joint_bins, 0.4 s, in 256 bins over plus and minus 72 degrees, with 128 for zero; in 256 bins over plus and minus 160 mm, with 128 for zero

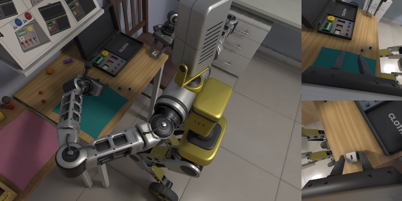R joints 120 99 -119 132 -71 70 -44, 306 -266 27, 13 51 -85, 97 -25 0, 44. L joints 103 58 -103 114 -50 49 -50, 400 88 78, -1 -73 -68, -100 1 0, 38. Torso joints 235. Base. Camera -42 586 939, 20 -52 -83, -87 -48 9

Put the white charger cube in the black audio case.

128 128 128 128 128 128 128 40 128 128 128 128 128 128 128 88 128 128 128 128
